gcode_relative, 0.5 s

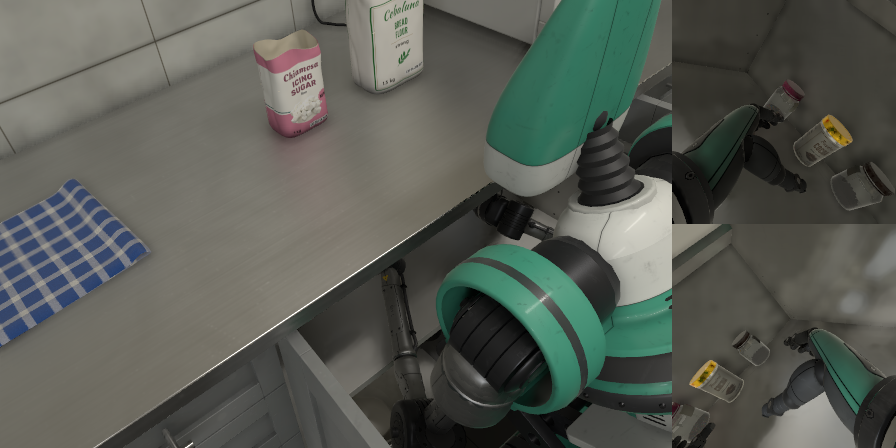R 630 -141 83, 81 52 -27, 54 -84 0, 96, tips 15 -12 123, 21 104 125, 4 106 125, -13 107 122, -28 103 103. L 723 80 77, 81 -53 -27, -54 -84 1, 96, tips 16 12 123, 21 -104 125, 4 -106 125, -12 -107 122, -28 -104 102. Camera -90 577 944, 61 -39 -68, -61 -78 -10

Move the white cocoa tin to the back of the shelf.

T1 G91 G1 X0.7 Y-0.4 Z-0.1 A0.1 B0.0 C-0.9 S96.0
T2 G91 G1 X-80.3 Y13.2 Z2.9 A0.1 B-0.1 C-0.9 S96.0
